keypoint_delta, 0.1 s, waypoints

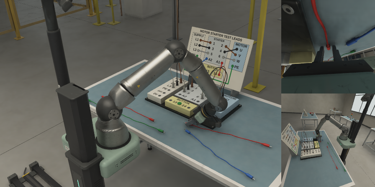R 189 1031 1466, -60 70 37, -53 0 -85, 26. Base. Camera 1888, -3 49 87, 100 7 0

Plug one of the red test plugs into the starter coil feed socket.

R500499500486501478513501522 B500500500
